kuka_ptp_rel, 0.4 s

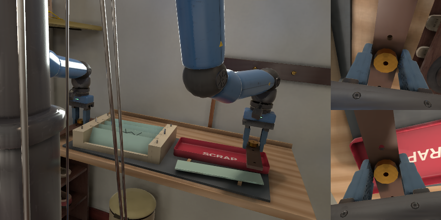R joints 35 10 84 0 -93 -30, 420 -456 88, 0 1 -100, 10 100 1, 42. L joints 2 17 64 0 -81 -11, 528 229 34, 0 0 -100, 17 99 0, 42. Torso joints 817. Base. Camera -401 -285 390, 95 16 -26, 19 -98 9

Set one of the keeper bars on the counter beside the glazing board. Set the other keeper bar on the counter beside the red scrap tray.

R: PTP_REL {A1 9.54, A2 7.43, A3 -12.89, A4 0.22, A5 5.75, A6 -8.80}
R: GRIP(32.0)
L: GRIP(32.1)
